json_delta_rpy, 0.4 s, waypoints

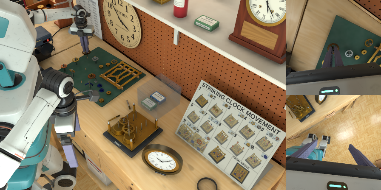R 302 -265 412, 0 0 -100, 0 -100 0, 128. L 257 706 73, 0 0 -100, 96 -29 0, 8. Base. Camera 465 -866 1199, 6 71 -70, 100 -10 -1

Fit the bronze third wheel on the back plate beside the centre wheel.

{"right": {"position": {"x": -0.1, "y": -0.5, "z": 0.0}}, "left": {"position": {"x": 10.1, "y": -24.9, "z": 84.1}, "rotation": {"roll": -0.1, "pitch": 0.0, "yaw": 0.0}, "grip": 0.00}, "base": {"forward": -0.1, "left": 0.0, "turn_left": 0.0}}
